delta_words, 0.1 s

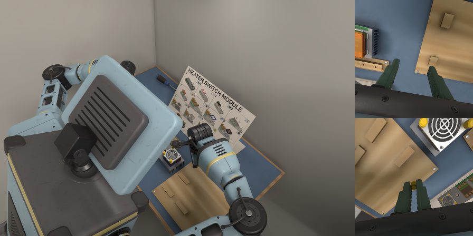R 105 871 487, 1 100 0, -14 0 99, 11. L -192 846 790, 1 100 0, -62 0 78, 55. Base. Camera 973, 3 76 64, 100 -4 0

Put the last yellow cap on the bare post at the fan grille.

R left 40 up 17 away 37 tipaway 0 close 11 L right 0 B500500500
